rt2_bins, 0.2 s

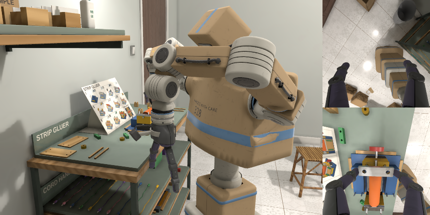R -13 -758 961, 0 0 -100, -74 67 0, 78, tips 0 -48 146, 0 47 147. L 391 219 995, 0 0 -100, 0 -100 0, 126, tips 0 75 146, 0 -74 147. Base. Camera 689 853 1354, -41 -88 -24, -91 42 -1

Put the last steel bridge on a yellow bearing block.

0 129 128 123 128 128 128 127 128 128 128 128 128 128 128 128 128 128 128 128 0 128 128 128 128 128 128 128 128 128
